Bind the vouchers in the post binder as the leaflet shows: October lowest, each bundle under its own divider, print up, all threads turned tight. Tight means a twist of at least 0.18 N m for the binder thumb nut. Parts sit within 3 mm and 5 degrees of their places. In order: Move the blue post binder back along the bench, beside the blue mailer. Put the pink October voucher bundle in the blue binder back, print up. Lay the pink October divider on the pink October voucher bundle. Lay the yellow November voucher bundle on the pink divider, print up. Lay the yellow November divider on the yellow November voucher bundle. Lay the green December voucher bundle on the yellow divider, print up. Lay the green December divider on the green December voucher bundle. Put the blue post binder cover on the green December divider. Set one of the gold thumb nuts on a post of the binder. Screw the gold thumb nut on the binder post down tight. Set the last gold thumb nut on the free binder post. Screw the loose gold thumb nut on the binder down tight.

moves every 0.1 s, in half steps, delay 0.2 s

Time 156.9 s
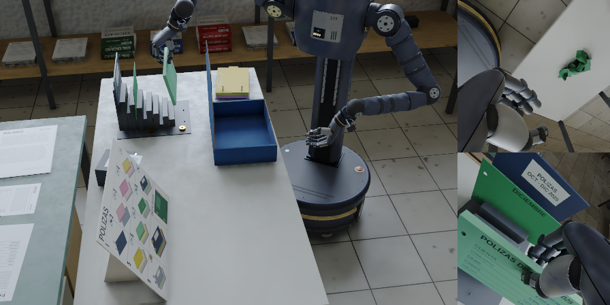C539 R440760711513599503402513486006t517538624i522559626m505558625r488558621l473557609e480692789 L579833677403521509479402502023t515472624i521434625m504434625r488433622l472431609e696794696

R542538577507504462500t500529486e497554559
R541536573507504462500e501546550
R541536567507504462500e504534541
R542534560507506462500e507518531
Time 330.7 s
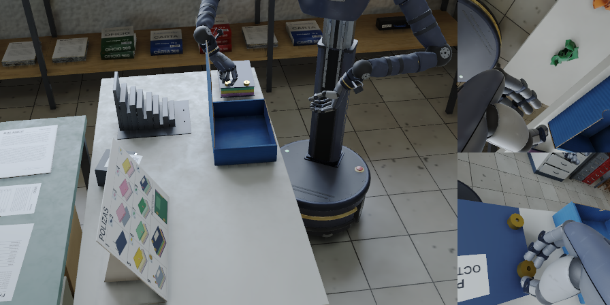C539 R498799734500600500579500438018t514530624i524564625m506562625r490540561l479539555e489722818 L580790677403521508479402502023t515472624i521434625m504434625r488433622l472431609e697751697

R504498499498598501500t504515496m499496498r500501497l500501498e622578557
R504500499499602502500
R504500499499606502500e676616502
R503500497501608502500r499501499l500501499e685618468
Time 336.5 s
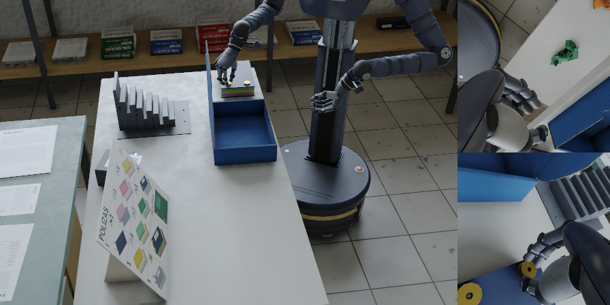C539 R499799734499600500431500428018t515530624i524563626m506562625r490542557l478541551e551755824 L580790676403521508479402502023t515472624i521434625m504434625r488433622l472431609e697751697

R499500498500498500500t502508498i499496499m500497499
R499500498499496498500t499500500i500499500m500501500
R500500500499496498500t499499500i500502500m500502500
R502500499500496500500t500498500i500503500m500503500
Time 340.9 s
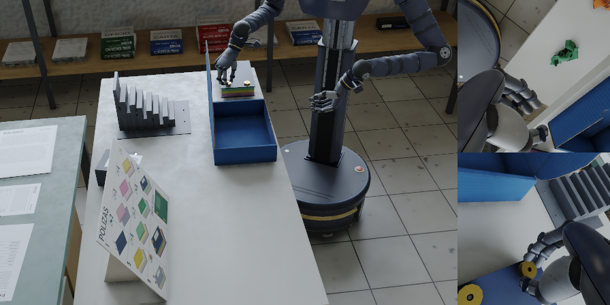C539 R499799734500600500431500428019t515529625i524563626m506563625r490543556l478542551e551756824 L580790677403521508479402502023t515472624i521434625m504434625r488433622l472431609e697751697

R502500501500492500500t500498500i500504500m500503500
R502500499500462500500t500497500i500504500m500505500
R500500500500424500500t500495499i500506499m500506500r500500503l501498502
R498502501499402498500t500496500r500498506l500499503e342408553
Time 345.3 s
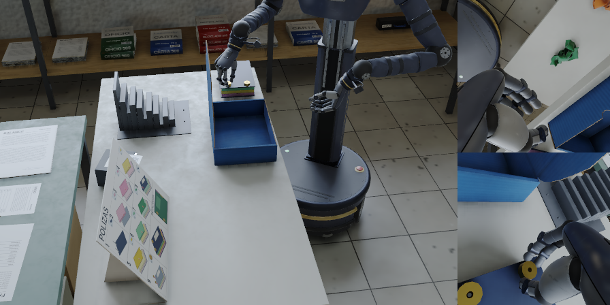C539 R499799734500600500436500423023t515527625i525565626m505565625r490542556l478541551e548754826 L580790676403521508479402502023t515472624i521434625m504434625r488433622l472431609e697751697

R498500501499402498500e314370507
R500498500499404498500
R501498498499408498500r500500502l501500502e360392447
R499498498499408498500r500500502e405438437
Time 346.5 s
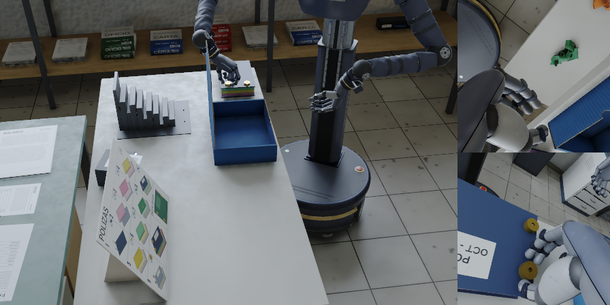C539 R499800734500600499599500489027t515525624i524568625m506567625r490540565l478539559e485725806 L580790676403521508479402502023t515472624i521434625m504434625r488433622l472431609e697751697

R502500501500502500500t500503501i500496501m500499500
R500500500500506500500t500500501i500496500
Rt500498500i500495500
R500500500500524500500t500503499i500497499m500497499
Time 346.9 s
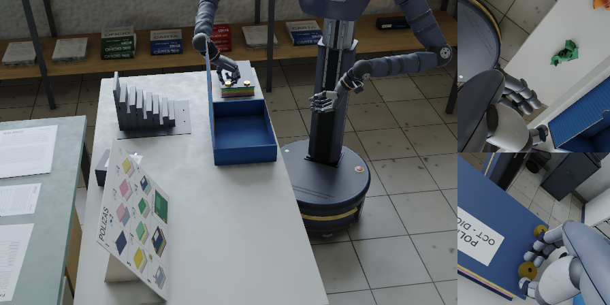C539 R499799734500600500600500507022t515527625i524564626m506564626r490540566l478539560e484728802 L580790677403521508479402502023t515472624i521434625m504434625r488433622l472431609e697751697

R500500500500564500500t501509498i499495498m500495498r500500499l501500499
R500500500500596500500t501513497i499494498m500493498r500500497l501500497
R500500500500606500500e514448573
R500500500498606501500t502513497i499493498m499493498r500500497l501500497
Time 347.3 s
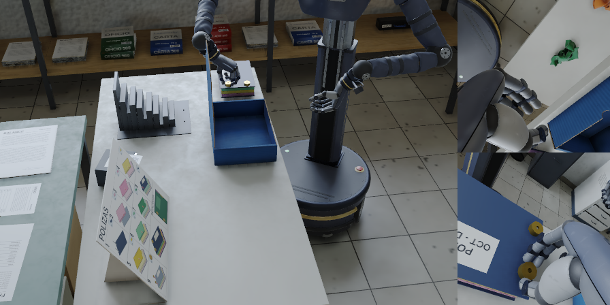C539 R499799734500600500597500476020t515528624i524562625m507563625r490540565l479539559e485722811 L580790676403521508479402502023t515472624i521434625m504434625r488433622l472431609e697751697

R500500500499600502500t502514497i498493498m499492497r500500497l501501497e523460560
R502500499498596501500t502514496e553508565
R502500499498594501500r500500497l500500498e598566573
R500500500500594500500t502515496r500500497l500500498e633600564
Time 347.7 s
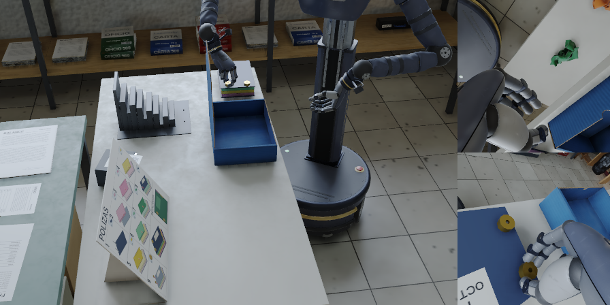C539 R499799734500600501561501421019t515529624i524562625m506563626r490540562l479539556e488715821 L580790676403521508479402502023t515472624i521434625m504434625r488433622l472431609e697751697

R500500500501598502500
R500500500501602502500
R500500500501606502500t502514496i499492497r499501499l500501499e698632471
R500500500501606502500
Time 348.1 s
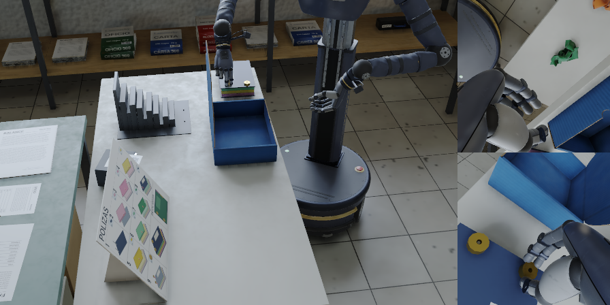C539 R499799734500600500496500400018t515529624i524562626m506563626r491540558l479540553e513733834 L580790677403521508479402502023t515472624i521434625m504434625r488433622l472431609e697751697

R501500502502578501500
R500500500502534501500r500501499l500501499
R500500500
R501500502500500500500
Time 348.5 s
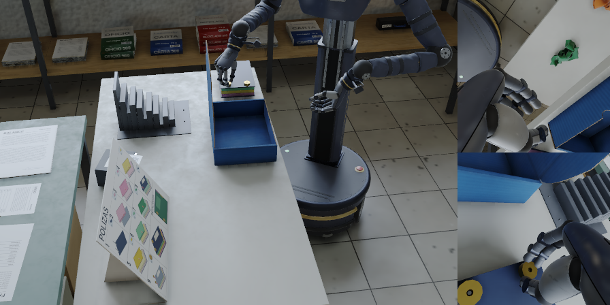C539 R499799734500600500432500427018t515529624i524562625m506563626r490541557l479541552e550755825 L580790676403521508479402502023t515472624i521434625m504434625r488433622l472431609e697751697

Ri498492498r500502499
Rt501512497i498493498m500493497r500501499
Rt500505499i499497499m500497499
R500500500502498499500t500499500i501500500m500501500r500499501
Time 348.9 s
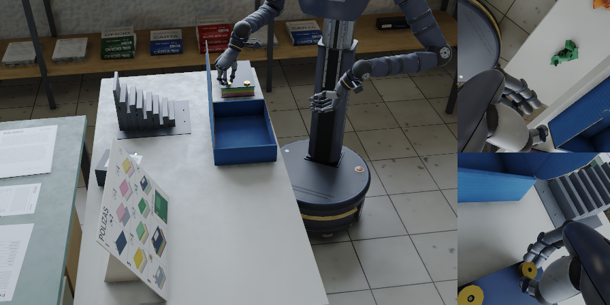C539 R499799734500600500430500429018t515529624i524562625m506563626r490542556l478541551e551756824 L580790677403521508479402502023t515472624i521434625m504434625r488433622l472431609e697751697

R501500502502496499500t500498500i501501500m500502500
R501500502500494500500t500497500i500503500m500503500
R501500502500466500500t500496500i500504500m500504500
R502500499500426500500t500496500i499507500m500506500r500499502l500499502
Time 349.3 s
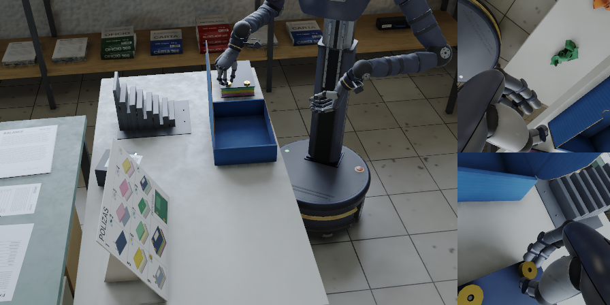C539 R499799734500600501431500428021t515528624i525564626m506564626r490541557l478541551e550756824 L580790676403521508479402502023t515472624i521434625m504434625r488433622l472431609e697751697

R500500500499402498500i499505500r500499504l501497503e343408554
R498502501499396498500l500498505e335396528
R498498499499396498500r499501505e328386498
R499498498499396498500r500501504l500500502e338390468
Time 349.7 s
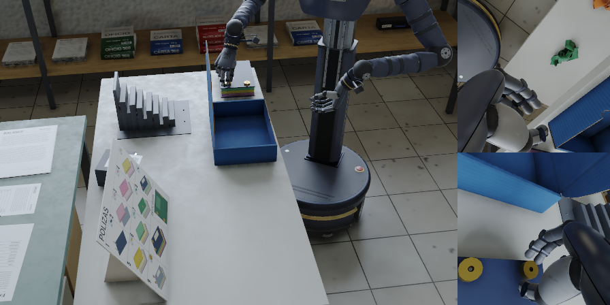C539 R499800735499600501470501405032t515524624i524570626m506570626r490540559l478540553e529744833 L580790677403521508479402502023t515472624i521434625m504434625r488433622l472431609e697751697

R499498498499394498500l501500502e372420445
R498498499499392498500r500500502
R498498499499392498500l501500502
R499498498499390498500r500499501l500500502
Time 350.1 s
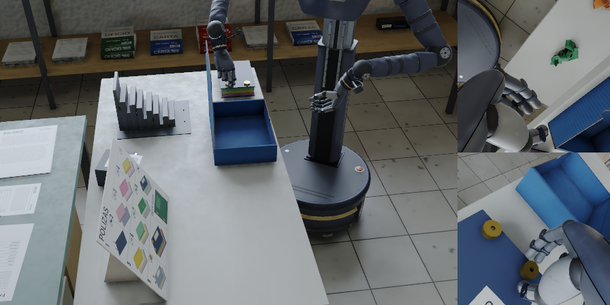C539 R499800735499600501545502410033t515523624i524571626m506571626r490541564l478539557e497723827 L580790676403521508479402502023t515472624i521434625m504434625r488433622l472431609e697751697

R499496498499390496500t500505500i500494500m500494500r500499501
R499496498499390498500
R502498499499412498500t500505500i500494500m500494500
R500498500502454499500t500504500i500494500m500494500
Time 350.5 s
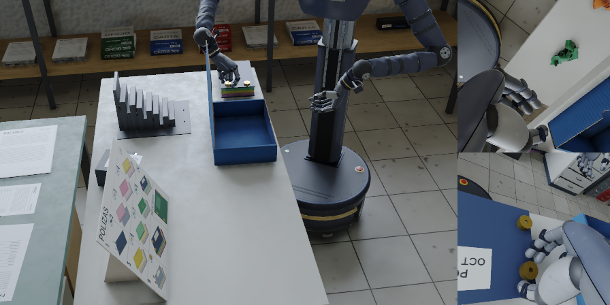C539 R499800735499600500595501470031t515524624i524570626m506570626r490540565l479539559e486725811 L580790677403521508479402502023t515472624i521434625m504434625r488433622l472431609e697751697

R500500500502490499500t500499500i500494500m500494500
Rt500501500i500498499m500498499
R500500500500506500500t500507499i499497499m500497498l500500499
R498500499500506500500t501513497i499496498m500495497r500500497l501500497
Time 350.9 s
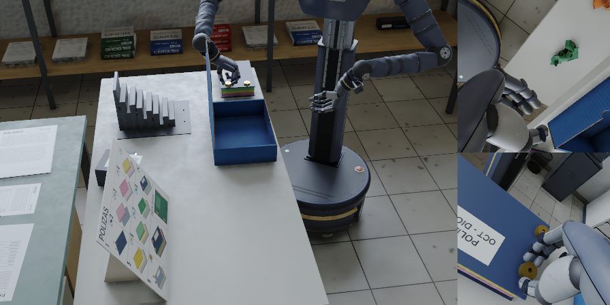C539 R499799734500600500600500509021t516527625i524563626m506564627r490540566l478539559e485729802 L580790676403521508479402502023t515472624i521434625m504434625r488433622l472431609e697751697

R500500500500524500500t501516496i499493498m500493497
R502500499500564500500t501514496r500500497l501501497
R502500499500596500500t501515496i499492498m500491497r500500497l501501497e516464573
R500500500498606501500
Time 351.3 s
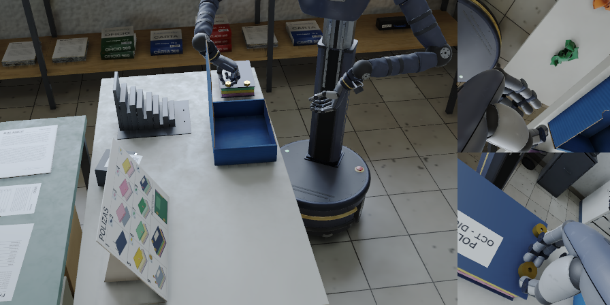C539 R499800734500600500600500494018t515529624i524562625m506563625r490540563l479539557e486727807 L580790676403521508479402502023t515472624i521434625m504434625r488433622l472431609e697751697

R500500500499606502500r500500497l500500498e532466578
R500500500501606502500r500500497l500500498
R502500499500604500500e570518571
R500500500498600501500e604560566
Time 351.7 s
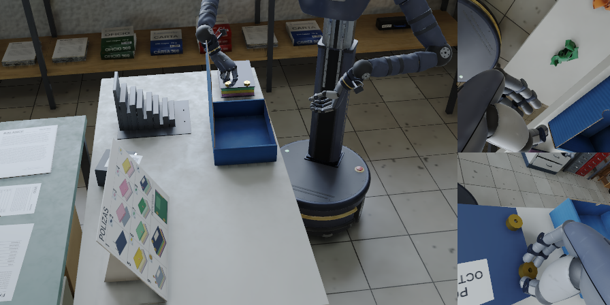C539 R499800734499600500574501433018t514529624i524562626m507563626r490540560l479540554e490721820 L580790677403521508479402502023t515472624i521434625m504434625r488433622l472431609e697751697

R501500502498600501500t503515496r500501498l500501499e635590553
R501500502501602502500
R500500500501604502500
R500502500501606502500t504514495r499501499l500501499
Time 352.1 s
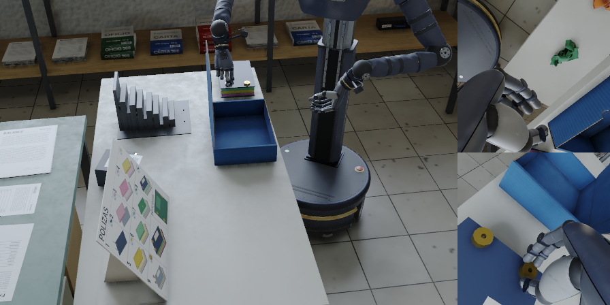C539 R499799734501600500508500400018t514530624i524562626m507563626r490540558l479540552e509730833 L580790677403521508479402502023t515472624i521434625m504434625r488433622l472431609e697751697

R500500500502602501500e674600426
R502500499502566501500
R502500499t502514496i498491497m499491496r500502499
hold
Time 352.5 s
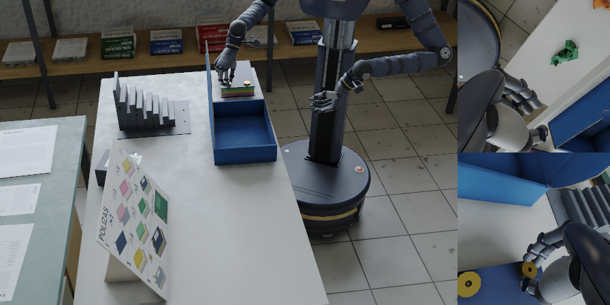C539 R499799734500600500432500427018t516530624i525563626m507563626r490541556l478542551e551755824 L580790676403521508479402502023t515472624i521434625m504434625r488433622l472431609e697751697

hold
R501500502500498500500t501511497i499494498m500494497
R502500501502496499500t500504499i499498499m500498499
R502500501501494498500t500499500i500501500m500501500r500499500
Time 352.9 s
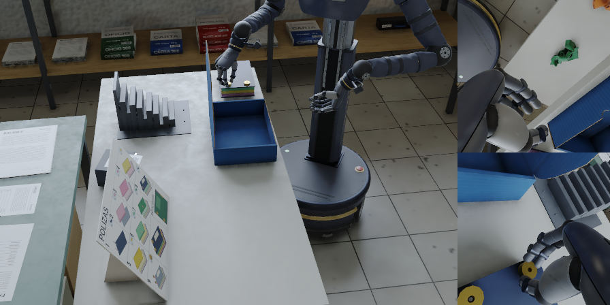C539 R499799734500600500429500429018t516530624i524562626m506563626r490543556l478542551e552756824 L580790676403521508479402502023t515472624i521434625m504434625r488433622l472431609e697751697

R501502502499488498500t500498500i500502500m500502500
R501502502500454500500t500497500i500503500m500503500
R502502499500416500500t500496500i500504500m500504500e356422563
R500500500499398498500t499495500i499507499m500506499r500499504l500499504e335406549
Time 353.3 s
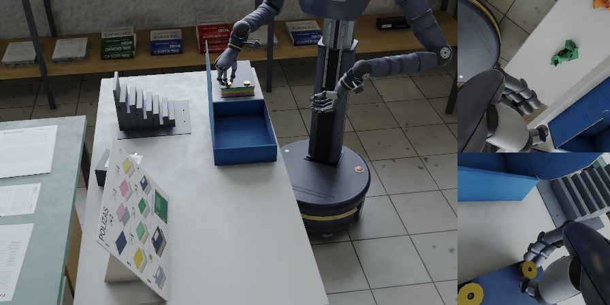C539 R499800734500600500433500426021t516528624i524565626m506565626r490542556l478542551e549755825 L580790676403521508479402502023t515472624i521434625m504434625r488433622l472431609e697751697

R498500501499394498500i499505499l500499503e330392519
R499498498499396498500i500502500m500502500r500499507l501498506
R499498498500398500500l500499503e349398458
R498498499500398500500i500499500l500500503e390438442
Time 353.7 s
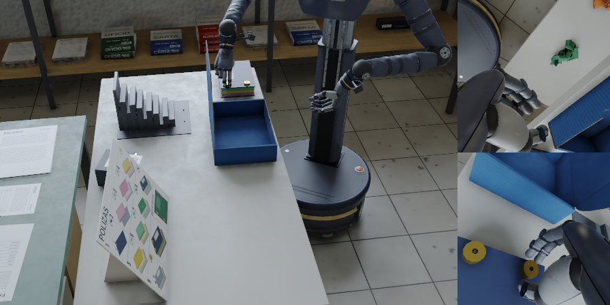C539 R499800735500600501495501400033t516524624i524571625m506571625r490541559l478541554e517736834 L580790677403521508479402502023t515472624i521434625m504434625r488433622l472431609e697751697

R498498499499394498500r500500502l500500502
R499498498499390496500r500500502l501499502
R499498498499388498500m500499500r500499502l501499502
R499498498499388498500t499504500i500496500m500495500
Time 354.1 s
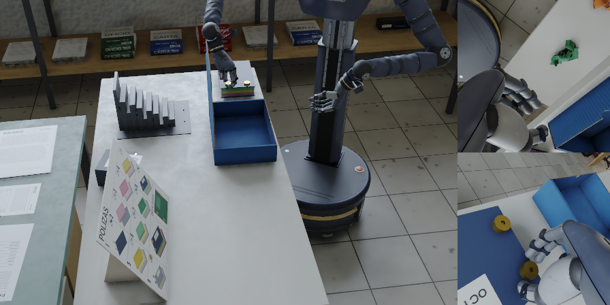C539 R499800735499600501565502424033t516523624i524570625m506571626r490541564l478540558e492721823 L580790677403521508479402502023t515472624i521434625m504434625r488433622l472431609e697751697

R500498500499390498500m500495500r500500501
R500498500501418498500t500504500i500496500m500494499
Rt500504500i500496500m500494499
R500498500500494500500i500496500m500495500
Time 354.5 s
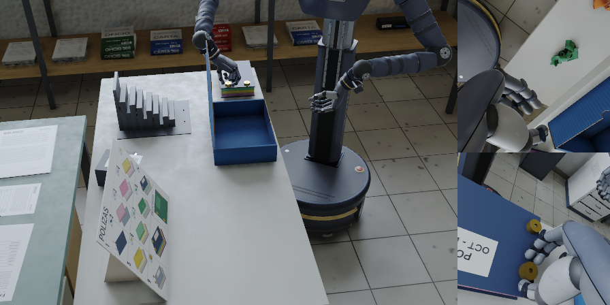C539 R499800735499600499600501495027t515525624i524568625m506567626r490540566l479539560e486728806 L580790676403521508479402502023t515472624i521434625m504434625r488433622l472431609e697751697

R500498500500504500500t500499500i500496500m500499500
R500500500500504500500i500496500m500501500
R500500500500504500500i500496500
R500500500500532500500t500503500i500499500m500498500
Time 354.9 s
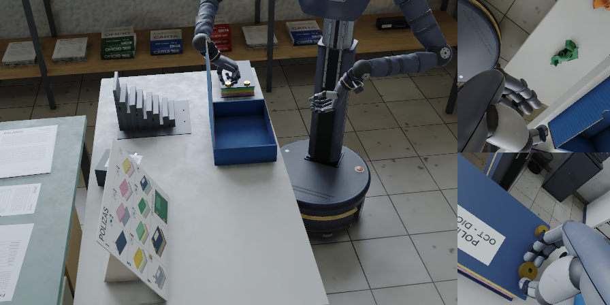C539 R499800735500600500600500510021t515527624i524563625m506563626r490540566l479539560e485729802 L580790677403521508479402502023t515472624i521434625m504434625r488433622l472431609e697751697

R500500500501574502500t501509499i499498499m500495499r500500498l500500498e511474555
R500500500501600502500t501509498r500500497l501500497
R500500500498608501500t501507498r500500497
R500500500498608501500t501508498i499496499m500496498r500500497l501501497
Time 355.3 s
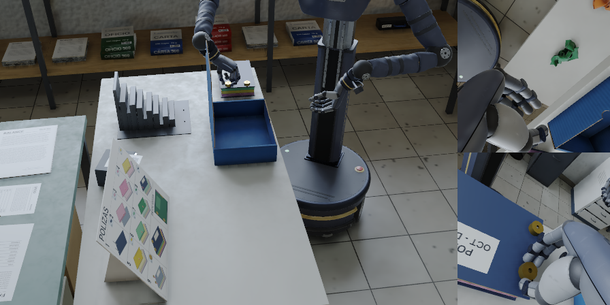C539 R499800734499600501599501483020t514527624i524562626m506563626r490540566l479539559e486727808 L580790676403521508479402502023t515472624i521434625m504434625r488433622l472431609e697751697

R500500500498608501500t501509498i499495499m500495498r500500497e543480573
R502500499498604501500t502511497i499494498m500493497r500500497l500500498e579528572
R500500500498602501500t502512497i499493498r500500497l500500498e612568566
R501500502500602500500t502513497l500500498e642596548
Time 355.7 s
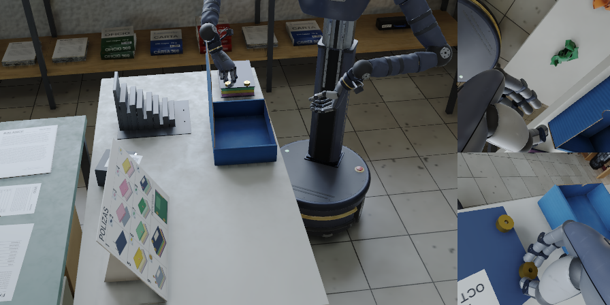C539 R499800734500600501557501418019t514528624i524562625m506563625r490540562l479540555e492719824 L580790676403521508479402502023t515472624i521434625m504434625r488433622l472431609e697751697

R501500502501602502500m499493497r500501497l500501498
R500500500501606502500m499492497l500501498
R500500500501608502500e687616449
R501500502502596501500r499501499l500501499
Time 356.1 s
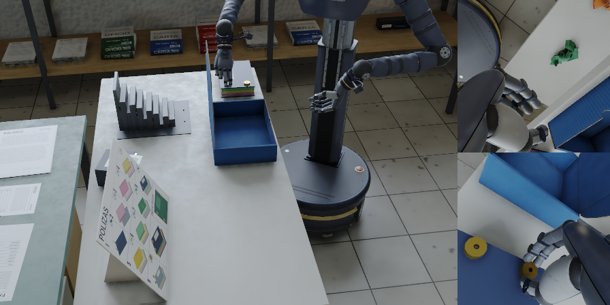C539 R499800734501600500486500401018t514529624i524562625m506563625r490540559l479540553e520738834 L580790676403521508479402502023t515472624i521434625m504434625r488433622l472431609e697751697

R502500501502558501500
hold
Rt501511497r500501499l500501499
Rt501508498i499494498m500494498
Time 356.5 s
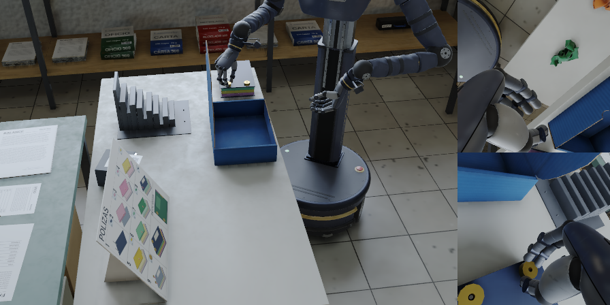C539 R499800734501600500429500429018t515530624i524563626m506563625r490542557l478541551e552756824 L580790676403521508479402502023t515472624i521434625m504434625r488433622l472431609e697751697

Rt500504499i499496499m500496499
R502500499502496499500t500501500i500499500m500499500l500499501
R500500500502494499500t500499500i500501500m500501500r500499501
R501500502500494500500t500498500i500502500m500502500
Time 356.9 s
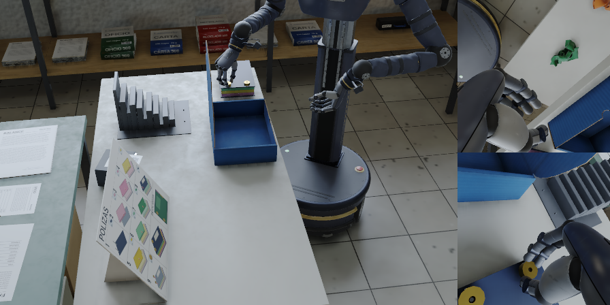C539 R499800734500600500428500430019t515529624i524563626m506563626r490542556l478542551e552756823 L580790676403521508479402502023t515472624i521434625m504434625r488433622l472431609e697751697

R501500502500484500500t500497500i500504500m500504500
R501500502500452500500t500495500i500507500m500506500r500500501
R500500500500420500500i500506499m500506499r500498503l500500503
R498500501500406500500m500503500r500499506
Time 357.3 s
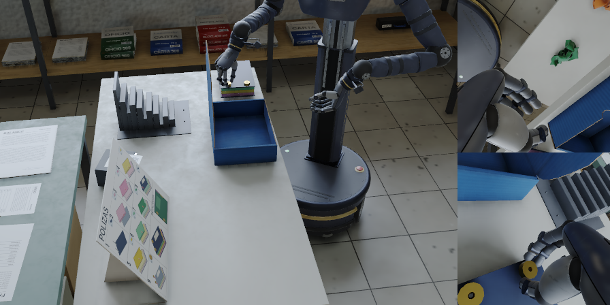C539 R499800735500600501433501425024t515527624i524566626m506566626r490541557l478541552e549755825 L580790676403521508479402502023t515472624i521434625m504434625r488433622l472431609e697751697

R498500501499404498500i500501500m500501500l501499503
R499500498499406498500r500499503l501498504
R501498498499408498500r500500502l501498504e344376454
R499498498499412498500r500500502e385412439
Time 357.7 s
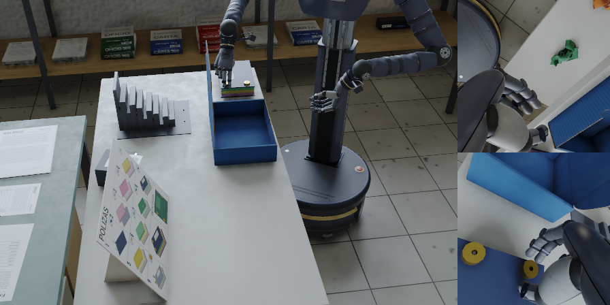C539 R499800735499600501491501400033t515523624i524571625m506571626r490540562l478541555e515734835 L580790677403521508479402502023t515472624i521434625m504434625r488433622l472431609e697751697

R498498499499414498500
R498500501499410498500r500500502l500500501
R498498501498406499500
R499498498499404498500
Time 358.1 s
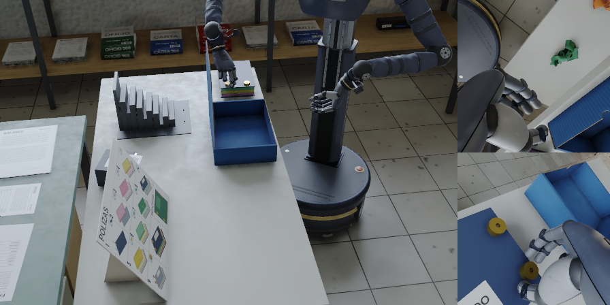C539 R499800735499600501554502416033t515523624i524571626m506571626r490540565l479539559e489715823 L580790676403521508479402502023t515472624i521434625m504434625r488433622l472431609e697751697

R501498498499404498500t500503500i500496500m500496500
R501498498500404500500t500505500i500494500m500494500
R500500500502410499500t500505500
R500500500502442499500t500504500i500494500m500494500
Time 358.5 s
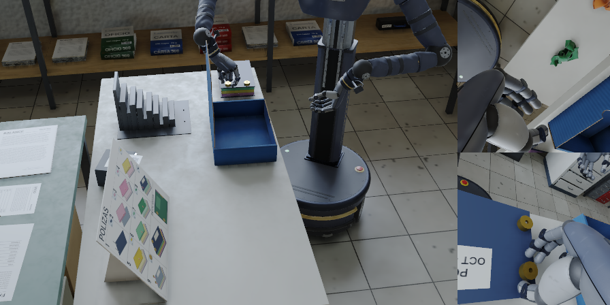C539 R499800735500600499598500479030t515524624i524569626m506569626r490540566l478539559e485725807 L580790676403521508479402502023t515472624i521434625m504434625r488433622l472431609e697751697

Rt500499500i500494500m500494500
R501500502501500502500i500494500m500494500
R500500500501506502500t500502499i499498499m500499499
Rt500509498i499498499m500497498r500501499
